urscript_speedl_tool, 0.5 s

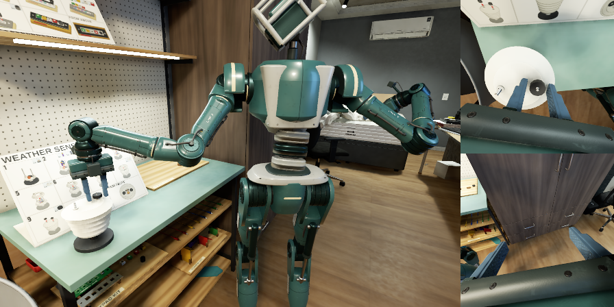R 700 162 1170, -52 53 67, 68 -22 70, 110. L -412 352 655, 1 100 0, 76 -1 65, 35. Base. Camera 504, 0 31 95, 100 -1 0

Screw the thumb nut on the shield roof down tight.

speedl(in_tool([0.000, 0.000, 0.000, 0.00, 0.00, 0.00]), a=5) # right
rq_move(0) # right
speedl(in_tool([0.002, 0.000, 0.000, -0.01, 0.01, -1.94]), a=5) # left
rq_move(173) # left
set_base([0.000, 0.000, 0.000])
